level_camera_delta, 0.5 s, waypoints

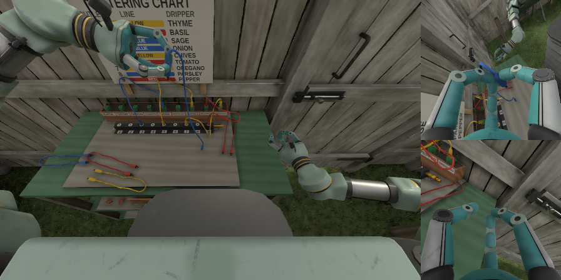R 299 471 380, -10 22 97, 99 1 10, 17, tips 0 -34 147, 8 4 147, -6 3 146. L -92 159 348, 93 36 -2, -3 4 -100, 7, tips 0 24 131, 5 1 132, -5 0 131. Base. Head 0 53. Camera 632, 0 80 60, 100 0 0

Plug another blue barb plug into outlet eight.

R500500500500500500499t500500499i499500500m501500499 L500500500500500500513t500487493i477510475m524510475 B500500500 E500500
